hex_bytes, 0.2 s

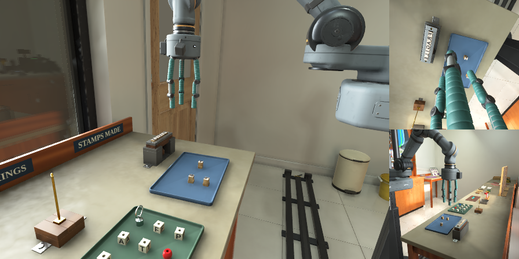R -33 138 717, 0 100 0, 77 0 63, 62. Base. Camera 342, 1 30 95, 100 -4 0

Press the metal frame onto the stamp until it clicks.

done
